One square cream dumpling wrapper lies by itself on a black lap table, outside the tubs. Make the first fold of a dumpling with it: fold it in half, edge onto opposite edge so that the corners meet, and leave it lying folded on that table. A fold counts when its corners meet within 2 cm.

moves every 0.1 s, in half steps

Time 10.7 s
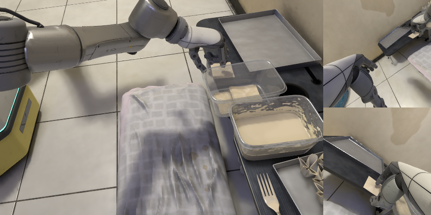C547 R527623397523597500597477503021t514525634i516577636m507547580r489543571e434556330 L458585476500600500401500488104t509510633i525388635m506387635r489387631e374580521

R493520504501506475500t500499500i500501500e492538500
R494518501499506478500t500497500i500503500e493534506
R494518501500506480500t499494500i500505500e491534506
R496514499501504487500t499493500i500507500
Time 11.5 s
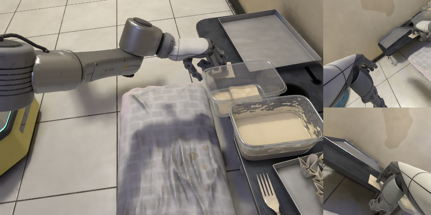C547 R526628398544590499590456498035t513516634i516586636m507547580r489543571e432564330 L458585476500600500401500488104t509510633i525388635m506387635r489387631e374580521

hold
R500492498500496500500
R501486496500494500500
R512486498
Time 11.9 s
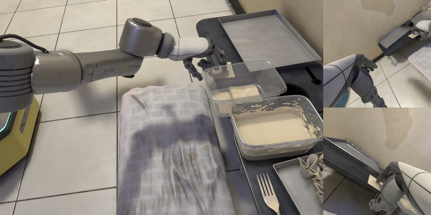C547 R526627398544590499590456500035t513516634i516586636m507547580r489543571e433564329 L458586476500600500401500488104t509510633i525388635m506387635r489387631e374580521

R522490499
R518500500
R510506500
R502510500
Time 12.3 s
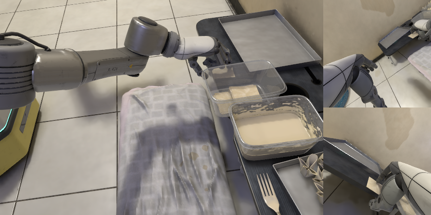C547 R529627398544590500590456500035t513516634i516586636m507547580r489543571e432564331 L458585476500600500401500488104t509510633i525388635m506387635r489387631e374580521

R500508498t500501500i500498500
R498504498
R496500499t501503500
R494500499t500501500i500499500
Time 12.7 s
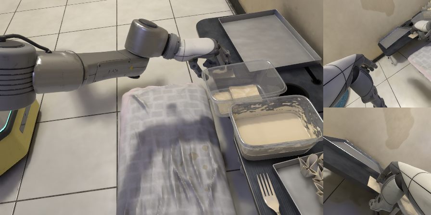C547 R529628398544590500590456500034t513517634i516587636m507547580r489543571e432565331 L458585476500600500401500488104t509510633i525388635m506387635r489387631e374580521

R493498497500500498500t500505499i500494499m500500498r500500498
R494498499t500499500i500499500m499500500r500500501
R494498499t500503500i500496500r500500501
R494498499t500502500i500495500m500500501r500500501
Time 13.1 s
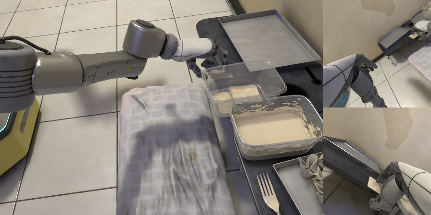C547 R528628398545589499589455500031t513519634i516585635m506547580r489543572e432565330 L458585476500600500401500488104t509510633i525388635m506387635r489387631e374580521

R493498497502500498500i500495500
R494498499t500503500i500495500e500498498
R494498499t500503500i500495500
R496496499i500494500
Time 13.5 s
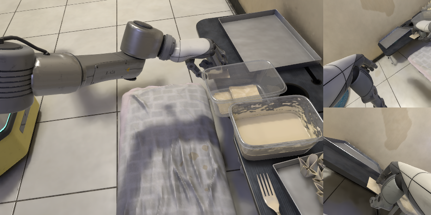C547 R527628398546589500589454500027t514522634i516582636m507547580r489543571e432565329 L458585476500600500401500488104t509510633i525388635m506387635r489387631e374580521

R496496499500500498500t500503500i500494500
R496498501t500501500i501496500
Rt500505499i501493499m500500497r500500497
Rt500501500i500497499m500500501r499500500
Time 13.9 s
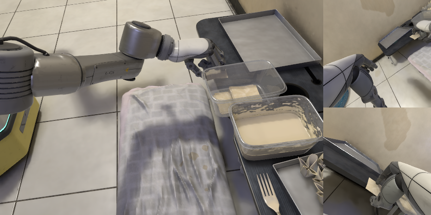C547 R526628397547588500588453500022t514525634i516579636m507547579r489543571e432565329 L458585476500600500401500488104t509510633i525388635m506387635r489387631e374580521

Rt500502500i500495499m500500501r499500500
Rt500503500i501493499m500500498r500500498
Rt500503499i501493499
Rt500503499r501500497
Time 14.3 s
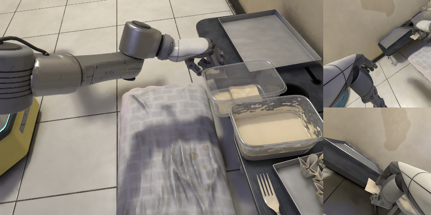C547 R526627398547588500588453500016t515529633i517576635m507547577r489543568e432565329 L458585476500600500401500488104t509510633i525388635m506387635r489387631e374580521

Ri500494499m500500497r500500497
Rm500500497r500500497
R500500498500500502500m500500497r500501497
R502498500501500506500m500500497
R502496500500500512500
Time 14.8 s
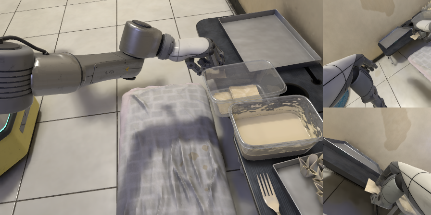C547 R527627398546589500589454500015t515530633i516574635m507547573r489544564e432564329 L458585476500600500401500488104t509510633i525388635m506387635r489387631e374580521

R502496500499500515500t500501500r500501499
R504496499500500518500i501495499
R504494499500500520500
R504494499501500522500
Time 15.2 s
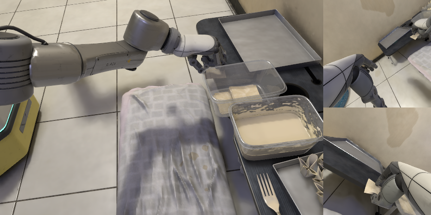C547 R527626398535594500594465500013t515531633i516573635m507547572r489545564e433561330 L458585476500600500401500488104t509510633i525388635m506387635r489387631e374580521

R504494499501500522500
R506496499501500522500
R506496499499500523500
R506496499499500523500i500497500e501480535
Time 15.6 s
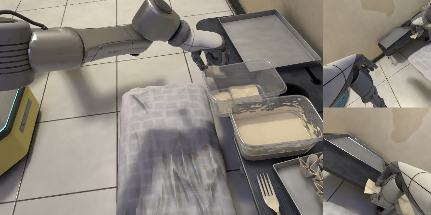C547 R528625398520598500598480500012t515531633i517571634m507547572r489545564e434557334 L458585475500600500401500488104t509510633i525388635m506387635r489387631e374580521

R506496499501500522500
R506496499501500522500t499501500
R506496499500500520500i500498500
R506496499498500519500t499502500
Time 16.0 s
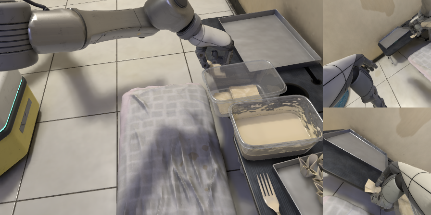C547 R529625398506600500600494500011t515531633i517570634m507547572r489545564e434553341 L458585476500600500401500488104t509510633i525388635m506387635r489387631e374580521

R506496499498500519500i500498500
R504502497498502519500e484510581
R501504496499502516500t499502500i500498500e478512599
R500500498500500510500
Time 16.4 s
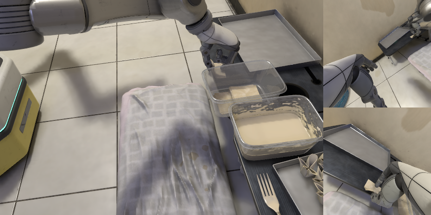C547 R530624397491600500600509500008t516533633i517567634m507547572r489545564e431554356 L458585476500600500401500488104t509510633i525388635m506387635r489387631e374580521

hold
Rt499501500i500499500e492510528
Rt499501500i500499500
hold
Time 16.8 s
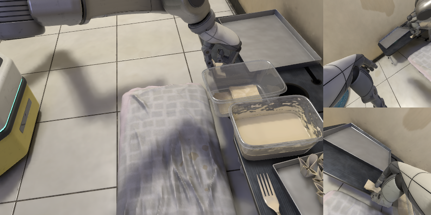C547 R530624398490599500599510500006t516534633i517566634m507547572r489545564e429555363 L458585475500600500401500488104t509510633i525388635m506387635r489387631e374579521

Rt499501500i500499500
Rt500505499i501495499m500501499
Rt500507498i501493499m500501498r500501498e498508509
Rt500507498m500501498
Rt500505499i501495499m500501498r500501498
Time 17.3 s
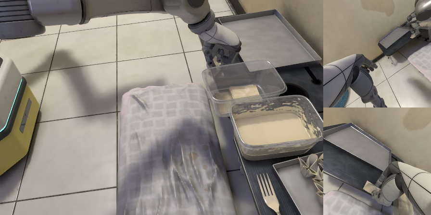C547 R530624398490599500599510500000t517539632i518561633m507548570r489546563e428556364 L458585476500600500401500488104t509510633i525388635m506387635r489387631e374579521

Rt499503499i500497499r500500498
Rt499502500i500497500m500500499
R497496496t499502500m500500499r500500499
Rt499502500i500498500
Rt500504499i501497499
Rt500504499
Rt499503499
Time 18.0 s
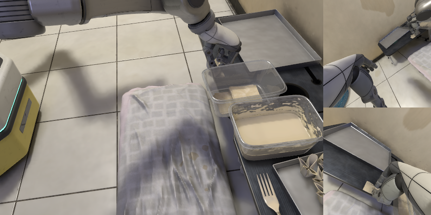C547 R530624398490599500599510500000t517542632i518558633m507549568r489546560e428556364 L458585476500600500401500488104t509510633i525388635m506387635r489387631e374579521

Rt500502500i500498500
Rt500502500
Rt500502500
Rt500502500i500499500
Rt500501500i499500500m500500501r500500501
R496494501500500498500t499499500i499502500m500500502r500499502e511490475
R494492499501500496500t499493501i499508502m500498505r500499506
R495490497500500492500t498489501i498512502m500499507r500499506
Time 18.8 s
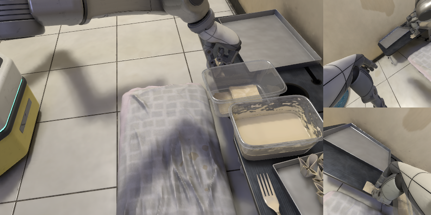C547 R530624398491600499600509500000t517540633i518560634m507548570r489545563e431552358 L458586475500600500401500488104t509510633i525388635m506387635r489387631e374580521

R499490496502500489500t498489501i499512501m499499510r500499506
R506494501501500485500i499507500r500499505
R512496500503500483500m500499504r500499505
R512494500502500481500m500500502r500499503
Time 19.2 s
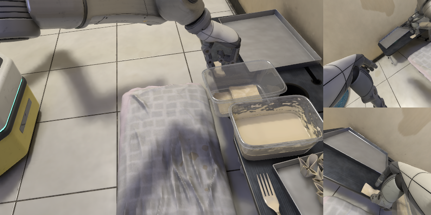C547 R532623398501600500600499500013t515530634i516571635m507547580r489544570e433549350 L458585476500600500401500488104t509510633i525388635m506387635r489387631e374580521

R508488498500500482500e504486481
R502490500501498485500
R498494498
hold
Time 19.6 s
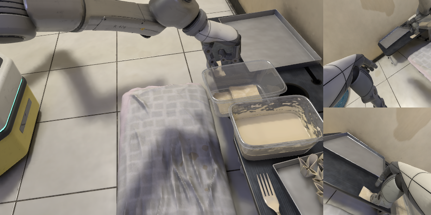C547 R533621398511599500599489500014t515529634i516571635m507547581r489543571e434545346 L458585476500600500401500488104t509510633i525388635m506387635r489387631e374580521

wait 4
R498498498
hold
hold
R496482499500500498500
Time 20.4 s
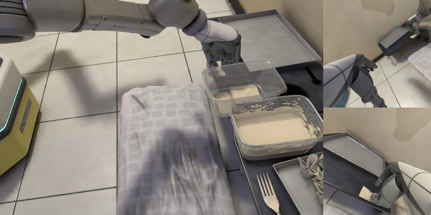C547 R533621398511599500599489500014t515529634i516571635m507547581r489543571e434545346 L458585476500600500401500488104t509510633i525388635m506387635r489387631e374580521

R489462498499500496500t500498500i500502500
R477438499500502492500t499495500i500506500
R458428496500502488500t499492500i500509500
R436428497501500485500
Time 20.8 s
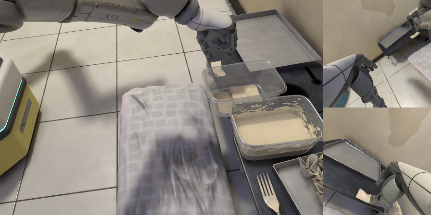C547 R529610397517599499599483499021t514525634i517577635m507547581r489543571e435535338 L458585476500600500401500488104t509510633i525388635m506387635r489387631e374580521

R422440496501498487500e494430434
R419456494500498490500
R427470495500500492500
R446486497501500496500
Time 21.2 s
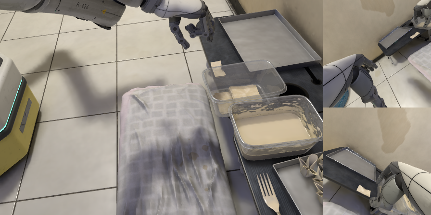C547 R514601397526596500596474500026t514521634i516581635m507547581r489543571e434523325 L458585476500600500401500488104t509510633i525388635m506387635r489387631e374580521

R463490500500500498500
R482494500
R492498500500500500500
hold
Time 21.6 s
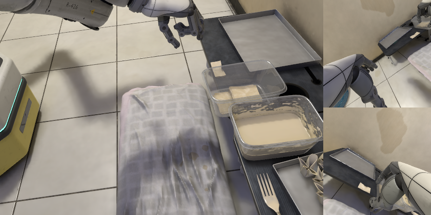C547 R509599397528596500596472500026t514521634i516581635m507547581r489543571e433522323 L458585476500600500401500488104t509510633i525388635m506387635r489387631e374580521

hold
hold
hold
R500498500
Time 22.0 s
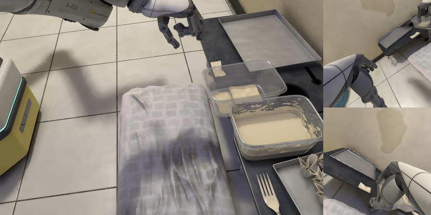C547 R509600397528596500596472500026t514521634i516581635m507547581r489543571e433522323 L458585475500600500401500488104t509510633i525388635m506387635r489387631e374580521

hold
hold
hold
hold
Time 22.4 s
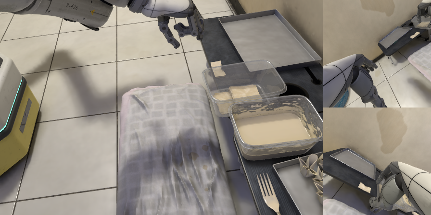C547 R509600397528596500596472500026t514521634i516581635m507547581r489543571e433522323 L458585476500600500401500488104t509510633i525388635m506387635r489387631e374580521

done
